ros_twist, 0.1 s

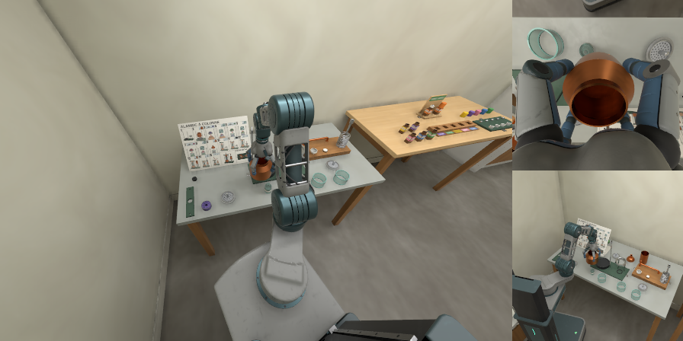R 530 -219 186, 0 0 -100, 89 46 0, 114, tips 0 -65 157, 68 0 158, 0 68 158, -65 0 158. Base. Camera 8 123 837, 57 -34 -75, -51 -86 0

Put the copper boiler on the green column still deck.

twist: {linear: {x: 0.088, y: -0.176, z: -0.070}, angular: {x: 0.00, y: 0.00, z: 0.00}}
gripper: {position: 0.099}
thumb: {thumb_x: 0.000, thumb_y: 0.000, thumb_z: 0.000}
index: {index_x: 0.000, index_y: 0.000, index_z: 0.000}
middle: {middle_x: 0.000, middle_y: 0.000, middle_z: 0.000}
ring: {ring_x: 0.000, ring_y: 0.000, ring_z: 0.000}
cmd_vel: {linear: {x: 0.000, y: 0.000}, angular: {z: 0.00}}
